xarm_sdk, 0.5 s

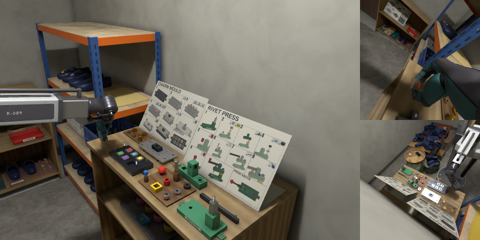R 593 143 76, 0 0 -100, 5 100 0, 27, tips 15 27 121, 24 69 123, 6 69 123, -8 29 69, -16 30 60. Base. Camera 252 -1070 704, 50 76 -40, 84 -55 1
arm.set_servo_cartesian([593.3, 143.5, 75.9, -179.9, -0.2, 177.0])
arm.set_gripper_position(245)
arm.move_thumb(14.7, 27.0, 121.5)
arm.move_index(24.2, 68.7, 122.9)
arm.move_middle(6.1, 69.0, 122.8)
arm.move_ring(-8.0, 28.9, 68.8)
arm.move_little(-16.5, 30.4, 59.7)
base.move(0.0, 0.0, 0.0)

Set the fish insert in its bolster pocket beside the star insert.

arm.set_servo_cartesian([615.1, 48.1, 88.1, -179.8, 0.1, 141.1])
arm.set_gripper_position(107)
arm.move_thumb(16.8, 43.9, 116.5)
arm.move_index(22.5, 59.8, 120.9)
arm.move_middle(6.1, 59.2, 119.0)
arm.move_ring(-8.0, 28.6, 63.8)
arm.move_little(-16.5, 30.7, 57.0)
base.move(-0.1, 0.0, 0.0)
